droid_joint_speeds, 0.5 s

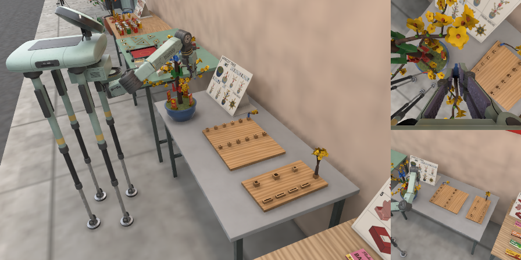R joints 66 112 -66 94 -57 95 -17, 704 -39 355, 14 26 -96, 84 -54 -2, 12. Torso joints 601. Base. Camera 669 -1701 1070, 1 83 -56, 99 -7 -8

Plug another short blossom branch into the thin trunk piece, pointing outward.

[0.02, 0.26, 0.60, 0.28, 0.09, 0.20, 1.44, 1.00, -0.001, 0.000, 0.000, 0.000]
